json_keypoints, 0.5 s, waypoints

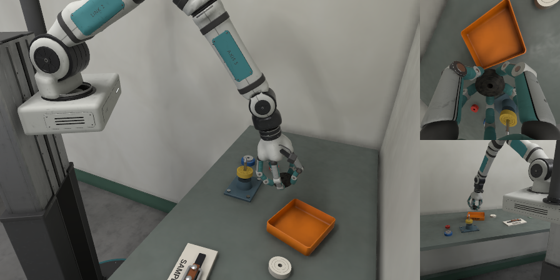R 664 -149 986, 29 -7 -95, -70 66 -26, 48, tips 0 -32 146, 30 -10 146, 19 26 146, -19 26 146, -31 -10 146. Base. Camera 373 -847 1501, 9 88 -47, 99 -11 -1
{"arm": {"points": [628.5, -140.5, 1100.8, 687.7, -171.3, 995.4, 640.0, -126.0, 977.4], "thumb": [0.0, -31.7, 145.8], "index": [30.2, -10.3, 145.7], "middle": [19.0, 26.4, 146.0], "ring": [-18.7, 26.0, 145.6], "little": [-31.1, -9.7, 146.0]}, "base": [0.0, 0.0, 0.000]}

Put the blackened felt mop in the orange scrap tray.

{"arm": {"points": [697.3, -222.0, 1053.8, 723.0, -241.6, 935.2, 683.5, -205.8, 932.7], "thumb": [0.0, -9.7, 134.5], "index": [1.2, 0.7, 129.7], "middle": [0.9, -0.5, 129.0], "ring": [-0.9, 1.0, 129.7], "little": [0.8, -1.5, 129.0]}}
